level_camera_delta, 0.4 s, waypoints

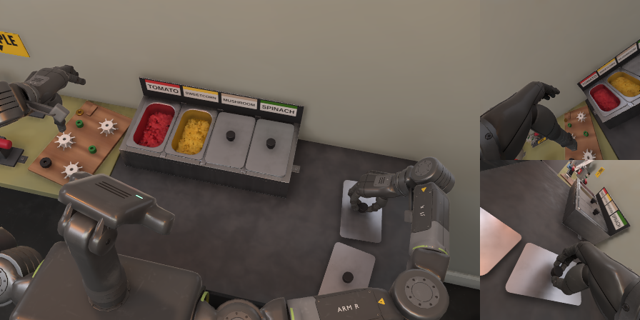R 332 1045 539, 0 100 0, -92 0 39, 17, tips 15 32 124, 24 64 125, 6 63 125, -10 40 63, -21 39 57. L -373 764 649, 6 97 25, -22 26 -94, 96, tips 15 12 123, 21 -106 124, 4 -106 125, -13 -107 122, -28 -104 102. Base. Camera 1077, 0 84 55, 100 -1 0

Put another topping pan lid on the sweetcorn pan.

R460450520500501500485t501516495i499492498m500493497r500500496l500500497 L500500500500500500500 B500500500
